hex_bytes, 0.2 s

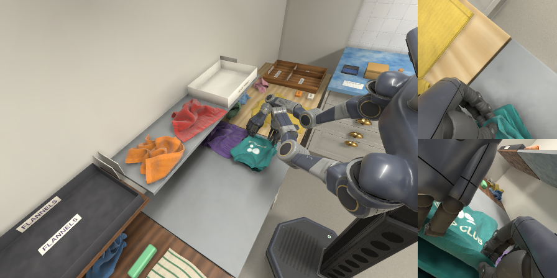R 205 907 913, -33 90 -28, -58 -43 -70, 2, tips 15 43 122, 21 60 125, 4 61 125, -13 56 122, -27 58 109. L 308 907 828, -32 91 -28, -58 -42 -70, 0, tips 17 -44 122, 20 -58 125, 4 -58 125, -13 -54 122, -27 -56 109. Base. Camera 978, -6 71 70, 100 8 0

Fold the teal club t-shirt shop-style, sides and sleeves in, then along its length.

8027C87F6800800800FFF8008008008008008008008008008008008008008008007FB7C5802800800800FFF800800800800800800800800800800800800800800800800800800
